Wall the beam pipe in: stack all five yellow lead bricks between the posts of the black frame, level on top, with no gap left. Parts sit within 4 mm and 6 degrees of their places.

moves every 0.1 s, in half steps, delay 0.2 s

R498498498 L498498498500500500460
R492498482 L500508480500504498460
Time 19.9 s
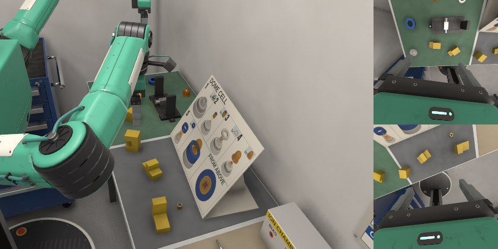C537 R470628438500600500515500401110e456589346 L462619568501600500516500401110e373582594

R481500456 L505524456500512496460
R471500427 L507538430502520496500
R466498407 L510546412502526496500
R464498401e454516413 L512552404500526494500e542512493
R462498401e447520415 L514554404498526492500
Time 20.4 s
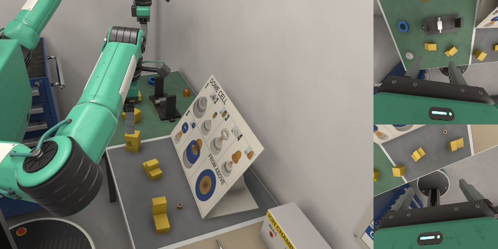C537 R466628427500600500515500401110e453590338 L463626558503600501505501400064e375583594

R465498415e451522427 L514556408498528492500
R471498433e461520445 L512554406498528494500
R483498460e477512470 L512554406498528494500
R492498482e490504490 L514556406496528494500
L514556408496528494500
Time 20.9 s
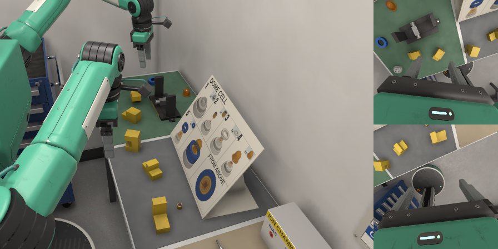C537 R457628405501600501515501401110e439596316 L468642529509600499477501403064e389583589

L514556408496526494500
L514554406496526494500
L512554406496528494500e569508457
L512554406496528492500e569508451
L512556406496528494500e571514449
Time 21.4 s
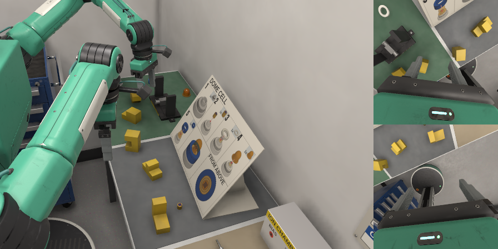C537 R457628404500600500515500401110e438596316 L471656507512599494456500410064e403585582

L514556406496528494500e571520445
L514556406494526494500e569524443
L514554406494526494500e567530441
L514554406496528494500e565534437
L514554406496528494500e561538437
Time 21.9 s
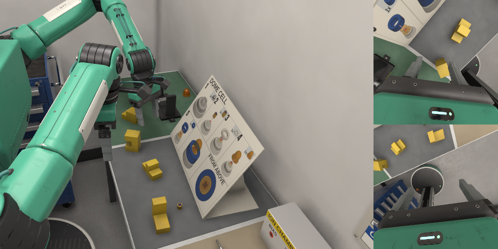C537 R457628404500600500515500401110e438596316 L475672481515598487435500424064e421588568

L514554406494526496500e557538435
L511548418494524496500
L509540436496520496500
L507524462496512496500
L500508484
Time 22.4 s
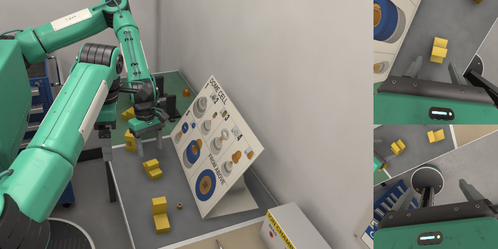C537 R457628404500600500515500401110e438596316 L478686457514597480418500442064e437597550

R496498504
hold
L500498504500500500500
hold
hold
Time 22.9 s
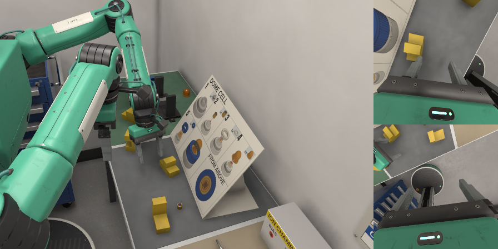C537 R457628404500600500515500401110e438596316 L479688453514597478416500445064e440600547

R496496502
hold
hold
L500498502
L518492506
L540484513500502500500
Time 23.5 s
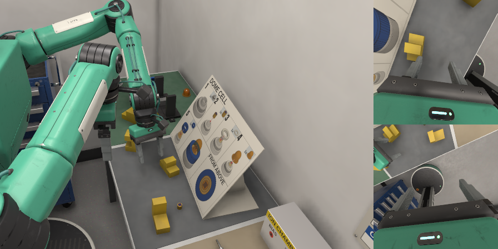C537 R457628404500600500515500401110e438596316 L479688454514597478416500445064e440600547

L562482519500504500500e504510498
L568486521500504500500
L550506517
L524526508500502498500
R496498502 L506522504
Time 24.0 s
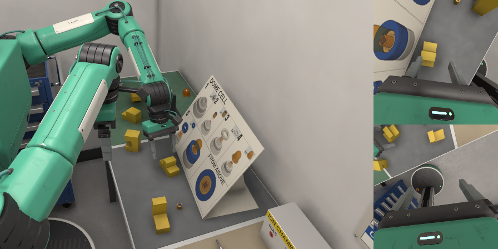C537 R457628404500600500515500401110e438596316 L491685457513597478415500447064e440602547

hold
hold
hold
hold
hold
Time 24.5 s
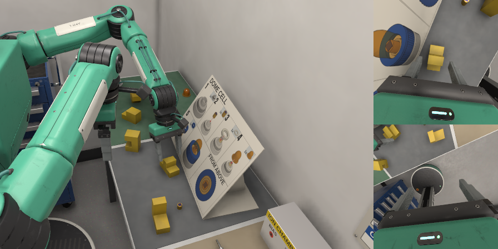C537 R457628404500600500515500401110e438596316 L495689458514597478415500448064e441605547

hold
L496496502
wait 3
L498520500
L500540498
L500544496e510524486
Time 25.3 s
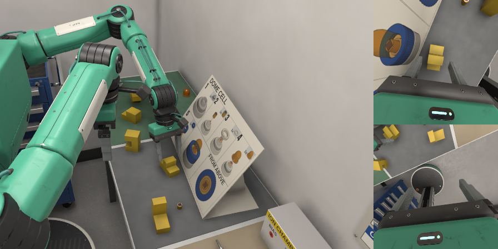C537 R457628404500600500515500401110e438596316 L494689458514597478415500448064e441606547

L500532496
L498516498
hold
L498498502
L498498502500500500460
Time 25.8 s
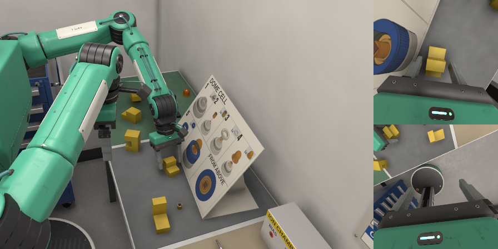C537 R457628404500600500515500401110e438596316 L495698457514597478415500448064e443610545

L498498502500500500460
L498498502500500500460
L498498500500500500460
hold
hold
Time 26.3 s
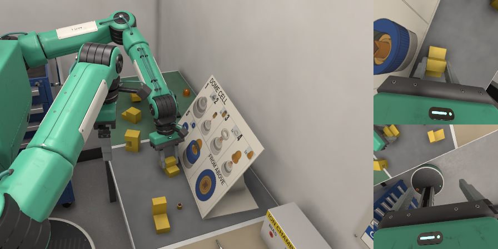C537 R457628404500600500515500401110e438596316 L495698457514597478415500448040e443610545

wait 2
L498470502
L498438504
L498406512e484454516
L494388526498502498500e476450528
L493396550498504498500e467460545
L493416572e461474557
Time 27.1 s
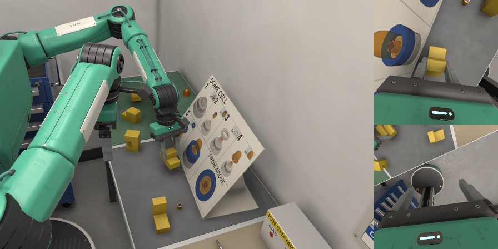C537 R457628404500600501515501401110e438596316 L495683460513597478414500448040e440602548

L492442590500504500500e457488567
L490458600500506500500e453496571
L490468604498506498500e449500571
L488470604498506498500e447506569
L488470604500506498500e447508563
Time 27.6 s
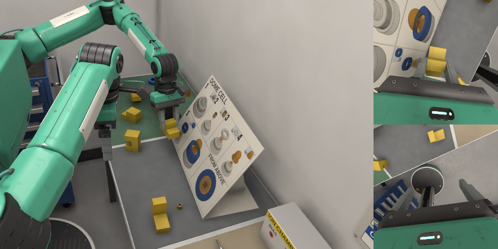C537 R457628404500600500515500401110e438596316 L493670483512597478412500452040e427598566

L488472604500506500500e449512557
L490474602500506500500e447510553
L490472602500506498500e447510549
L490472604500504498500e447510545
L490472604498504500500e449510541
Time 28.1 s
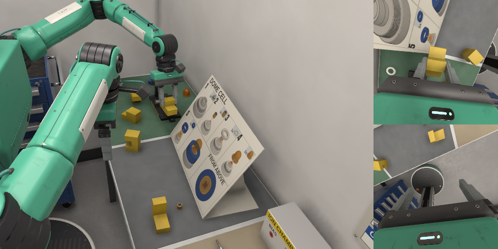C537 R457628405500600500515500401110e438596316 L491665508511597477410500457040e415600580

L488472602498506500500e453512535
L488472602500506498500e455512531
L490476602500506498500e458512527
L490482596500506500500e466510521
L493502568e480512514
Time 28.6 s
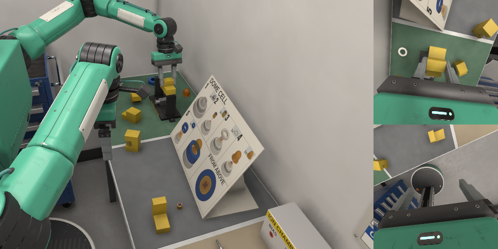C537 R457628405500600500515500401110e438596316 L489660538510597476407500462040e398604593

L495522534e494518508
L498518510e502512502
L498500500e504502498
Le504500498
hold
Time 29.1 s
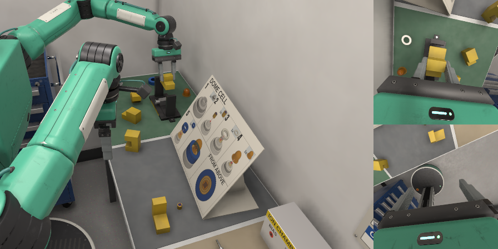C537 R457628405500600500515500401110e438596316 L488664548509597476407500464040e395607595

hold
hold
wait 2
L496490496
hold
L498490496
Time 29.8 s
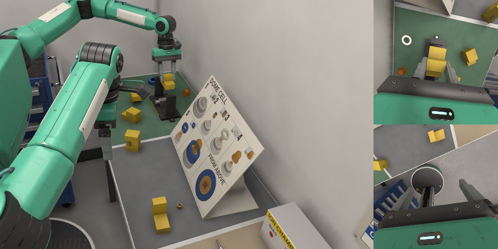C537 R457628405500600500515500401110e438596316 L488664548509597476407500464040e395607595

hold
hold
L498512498
L498534496e512510496
L498550494e512512496
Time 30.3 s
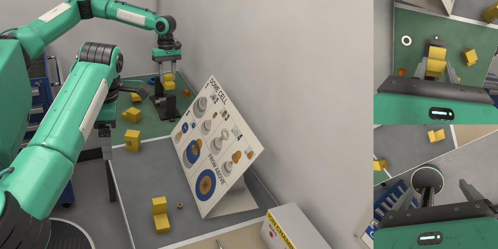C537 R457628405500600500515500401110e438596316 L488664548509597476407500464040e395608595

L500552494e514516496
L498556496e516522496
L496554496500500498500e514520496
L496542496
L498526498
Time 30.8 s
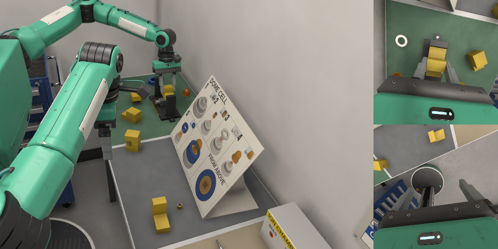C537 R457628405500600500515500401110e438596316 L489681547509597476407500464040e397612595

L498510498
hold
hold
hold
L496490496
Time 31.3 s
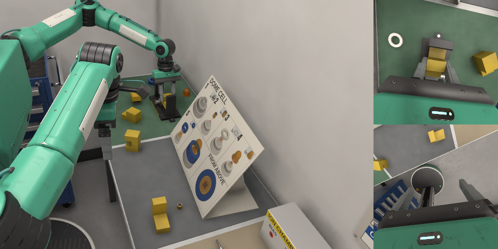C537 R457628405500600500515500401110e438596316 L489688547510597476407500464040e398614595

L496492496
L498496496
L498500498
L498502498
L498502498
L498502496
L496502496
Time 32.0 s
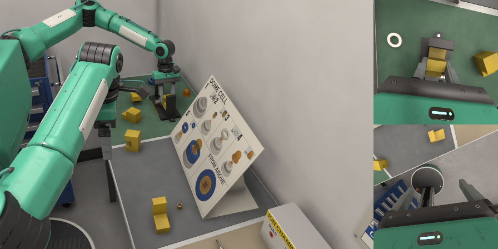C537 R457628405500600500515500401110e438596316 L489689547510597476407500464040e398615595

L496502496
L498502498
L498502498
L498502498
L498502496
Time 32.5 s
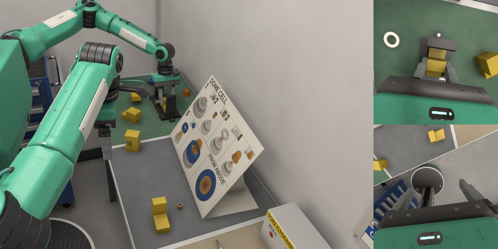C537 R457628405500600500515500401110e438596316 L489693547510597476407500464040e399617595

L498502496
L498498496
hold
hold
hold
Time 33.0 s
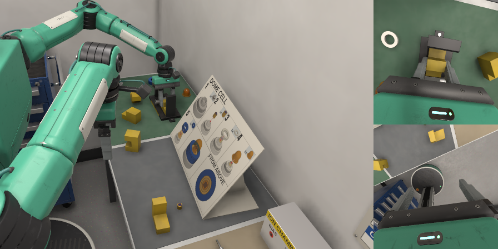C537 R457628405500600500515500401110e438596316 L489695547510597476407500464040e399617595

L496498498500500500514
L496496498
hold
hold
hold
hold
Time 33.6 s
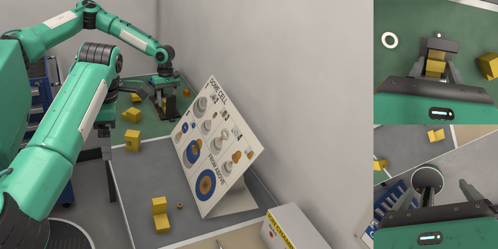C537 R457628404500600500515500401110e438596316 L489695547510597476407500464054e399617595

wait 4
L498498500
hold
L498498500
hold
hold
L498468500e500484498
L492438496498498498500
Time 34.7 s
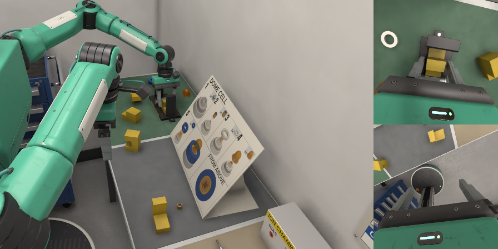C537 R457628405500600500515500401110e438596316 L488695547509597476407500464054e399618595

L470424485490486496500
L444432475482474492500
L423458467474466486500
L411486460470460481510e383524540
L407502460470456479500e373530534
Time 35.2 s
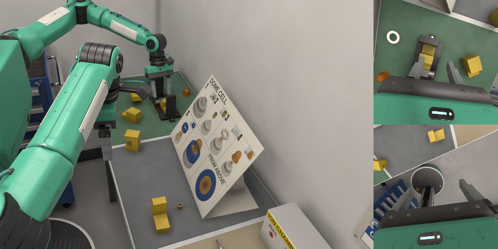C537 R457628405500600500515500401110e438596316 L481680544518594470412501452054e389614599

L407504460470456475500e370538524
L409508460472456474500
L415512462476460476500
L438524473484472482500
L468536485492486490500
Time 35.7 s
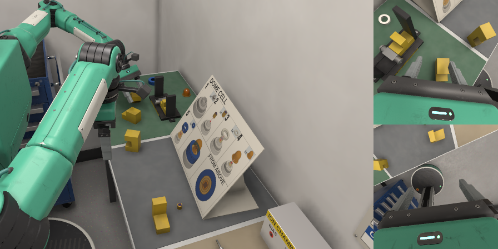C537 R457628405500600500515500401110e438596316 L456682534551577461439501421064e355623607

L490528494496494496500
L498510498
hold
hold
L506516496500502500500
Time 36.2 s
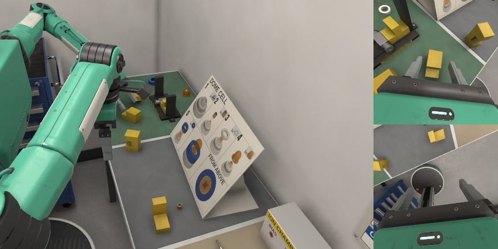C537 R457628405500600500515500401110e439596316 L450687531560570463447500415064e344628607

L516534492
L520548488
L518550488
L512540490502500500500
L506526492
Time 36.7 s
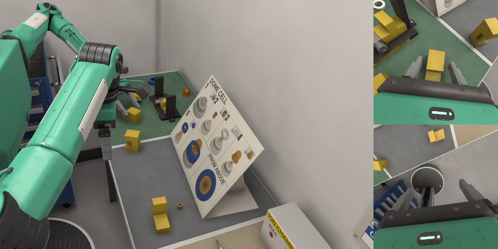C537 R457628405500600500515500401110e438596316 L454696530560570462447500415064e351627607

L502512496500500500500
L500504498
hold
L498498498500500500460
L498498498500500500460
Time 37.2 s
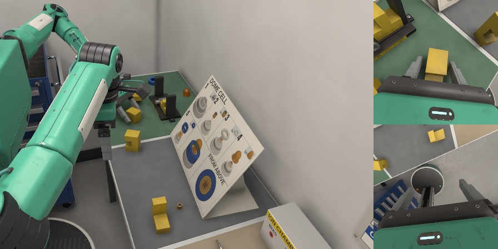C537 R457628405500600500515500401110e438596316 L456701529560571462446500416064e357628607

L498498500500500500460
L498498500500500500460
hold
hold
L498468500502498502500
L498442500504494508500
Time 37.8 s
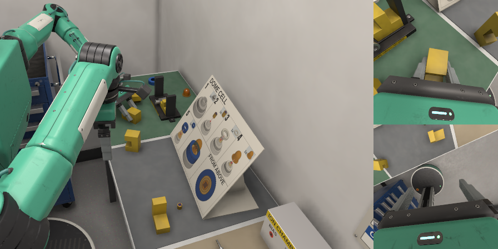C537 R457628405500600500515500401110e438596316 L456701529560571462447500415040e357628607

L500440502510480518500
L496454506515468530500e552468495
L494472506517462536500
L496486508515458540500
L494494506511458542500
